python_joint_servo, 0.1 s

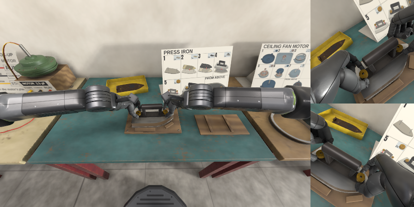R joints 107 42 -101 120 -122 57 -94, 489 -53 70, -6 28 -96, 99 16 -1, 14, tips 15 27 124, 16 68 126, 6 44 66, -10 40 59, -22 39 53. L joints 106 49 -100 123 59 -56 81, 481 84 72, -6 -28 -96, -98 18 1, 13, tips 15 -29 124, 16 -69 125, 7 -45 64, -9 -42 57, -22 -41 52. Torso joints 179. Base. Head 0 37. Camera 164 0 480, 68 0 -73, 0 -100 0
right.servo_j([1.862, 0.731, -1.764, 2.093, -2.128, 1.003, -1.644])
right.gripper.move(0.014)
right.move_thumb(0.015, 0.027, 0.124)
right.move_index(0.016, 0.068, 0.126)
right.move_middle(0.006, 0.044, 0.066)
right.move_ring(-0.010, 0.040, 0.059)
right.move_little(-0.022, 0.039, 0.053)
left.servo_j([1.844, 0.847, -1.741, 2.147, 1.028, -0.984, 1.414])
left.gripper.move(0.013)
left.move_thumb(0.015, -0.029, 0.124)
left.move_index(0.016, -0.069, 0.125)
left.move_middle(0.007, -0.045, 0.064)
left.move_ring(-0.009, -0.042, 0.057)
left.move_little(-0.022, -0.041, 0.052)
torso.move(0.179)
base.move(0.000, 0.000, 0.000)
head.move(0.000, 0.649)

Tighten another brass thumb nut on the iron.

right.servo_j([1.874, 0.771, -1.782, 1.975, -1.800, 0.773, -2.241])
right.gripper.move(0.015)
left.servo_j([1.817, 0.717, -1.708, 2.213, 0.861, -1.368, 1.953])
left.move_thumb(0.015, -0.030, 0.123)
left.move_index(0.016, -0.068, 0.125)
left.move_ring(-0.010, -0.042, 0.057)
left.move_little(-0.021, -0.041, 0.051)
